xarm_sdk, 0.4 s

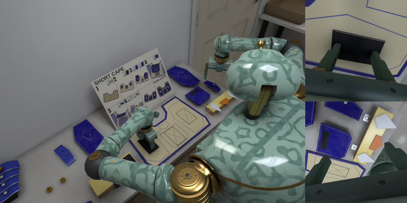R 433 -337 968, 0 0 -100, -82 -57 0, 110. L 449 137 826, -1 1 -100, -100 0 1, 62. Base. Camera -51 420 1746, 56 -38 -74, -63 -78 -8
right.set_servo_cartesian([432.7, -336.7, 968.2, -179.9, 0.3, -55.0])
right.set_gripper_position(850)
left.set_servo_cartesian([449.4, 136.6, 825.8, 179.6, 0.6, -90.3])
left.set_gripper_position(482)
base.move(0.0, 0.0, 0.0)

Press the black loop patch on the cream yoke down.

right.set_servo_cartesian([432.6, -336.7, 968.4, -179.9, 0.3, -55.0])
left.set_servo_cartesian([448.6, 137.1, 812.6, 179.6, 0.6, -90.2])
base.move(0.0, 0.1, 0.0)
